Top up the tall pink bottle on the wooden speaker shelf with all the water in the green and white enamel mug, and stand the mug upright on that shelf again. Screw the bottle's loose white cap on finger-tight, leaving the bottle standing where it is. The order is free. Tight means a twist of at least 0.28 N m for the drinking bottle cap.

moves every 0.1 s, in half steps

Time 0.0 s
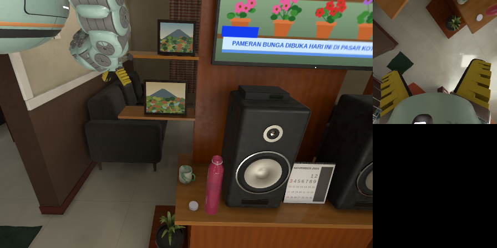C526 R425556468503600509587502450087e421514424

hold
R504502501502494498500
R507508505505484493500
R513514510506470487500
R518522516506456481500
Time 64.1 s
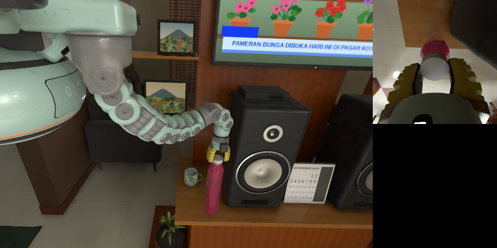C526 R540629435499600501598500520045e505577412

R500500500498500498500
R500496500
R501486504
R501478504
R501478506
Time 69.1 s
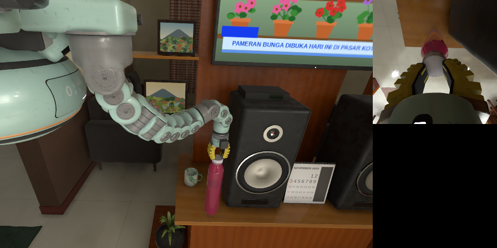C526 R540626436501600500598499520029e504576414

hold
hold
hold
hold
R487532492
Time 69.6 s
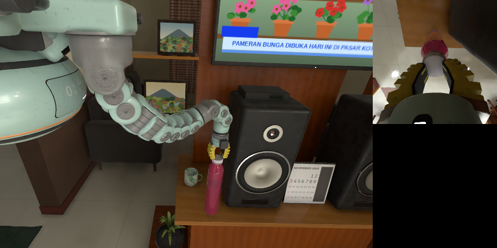C526 R540626436501600500598499520029e504576414

hold
R487534492
hold
R485534490498504502500
R485534490498508502500
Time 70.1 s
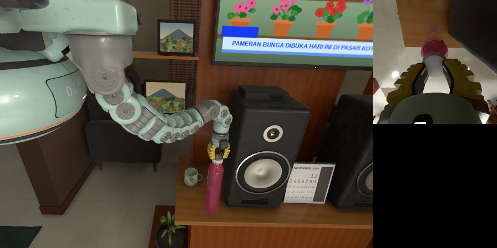C526 R540626436502600500598498519029e504576414

R487534492499514504500
R487534492499518504500
R487534490499520504500
R485534492498520502500
R485534492498520502500
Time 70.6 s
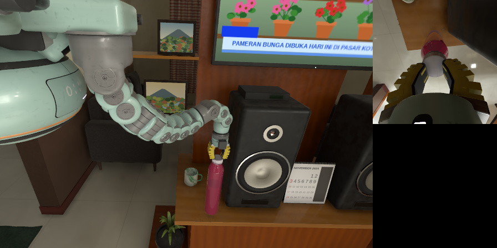C526 R540626436501600501600499505029e504576414

R487534492499520504500
R487534492499516504500
R487534490498512502500
R485534490498510502500
R494506497500498502500
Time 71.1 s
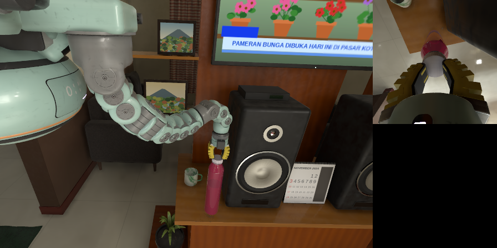C526 R540626436502600501600498495029e504576414

hold
hold
hold
hold
R491520495498500502500
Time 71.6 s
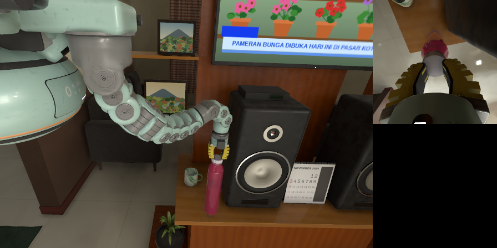C526 R540625436501600501600499497028e504576414

R487530492496500503500
R482536488
R480540487
R480542487499502504500
R480542488497506504500
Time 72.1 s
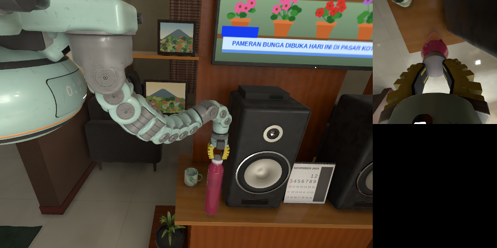C526 R540626435502600501600498496029e503577413

R480540488497510506500
R480540487497512506500
R480540487497510506500
R480542488497508506500
hold
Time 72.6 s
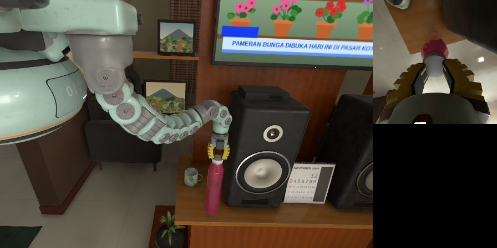C526 R540626435502600500599498489029e503577414

hold
hold
hold
hold
R480540488
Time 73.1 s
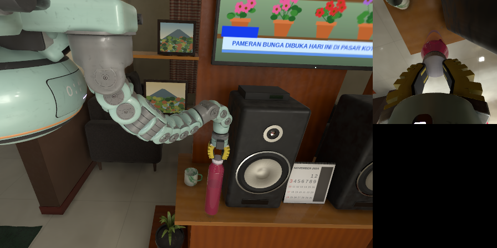C526 R540626435502600501599498489029e503577414

R481538490
R481538490499506504500
R481538490499510504500
R481538490499512506500
R481538490497512506500
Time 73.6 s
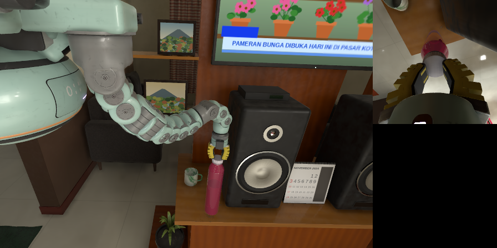C526 R540626435502600501599498484029e503577413

R481538490497512504500
R481538490499510504500
hold
R481538492499504506500
hold
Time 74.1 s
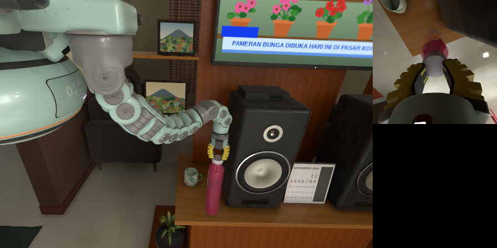C526 R540626435502600500598498479029e503577414

hold
hold
hold
hold
hold
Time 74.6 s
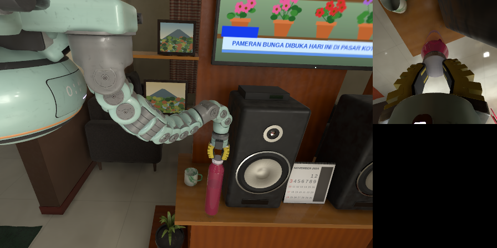C526 R540626435502600500598498479029e503577413

hold
R485530494
R488522498
R492512499
R494502501499502504540
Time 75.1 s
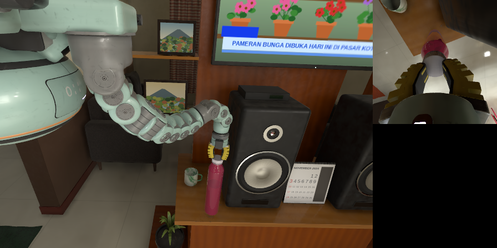C526 R540625435501600500598499479028e504576414

R496490501500502502540
R494476497500500500540
R480472485500500500540e469494508
R462480473500500500540
R444490461500500502540
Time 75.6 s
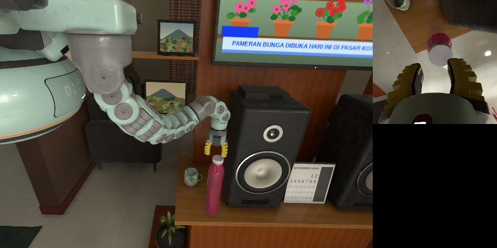C526 R535620432501600500598499478049e499574415

R440490456500502502538
R446492459498502502500
R460496469
R477500481
R491500493
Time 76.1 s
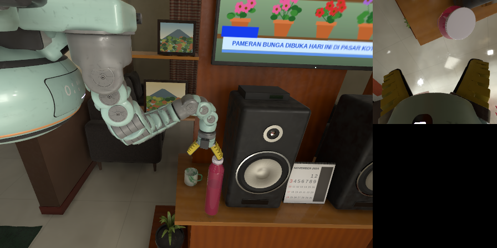C526 R523618424500600500597500478087e484572417

hold
hold
hold
hold
hold
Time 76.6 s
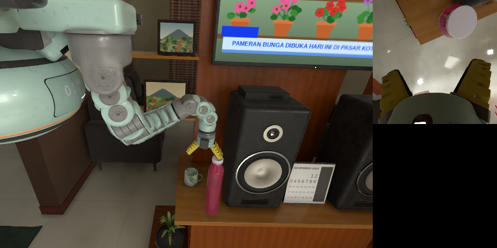C526 R523618424500600500598500478087e484572418

hold
hold
hold
hold
hold
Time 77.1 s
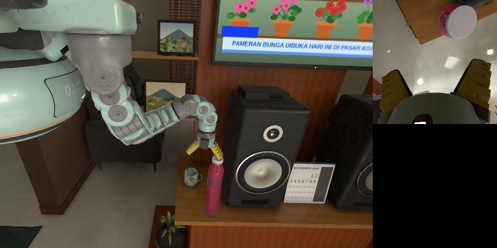C526 R523618424500600500598500478087e484572418

hold
hold
hold
hold
hold
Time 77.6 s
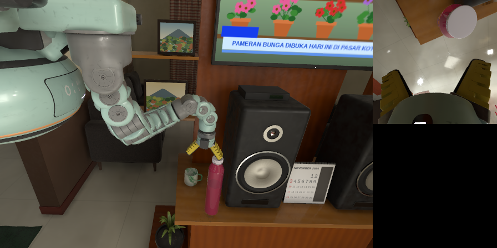C526 R523618424500600500598500478087e484572418

done
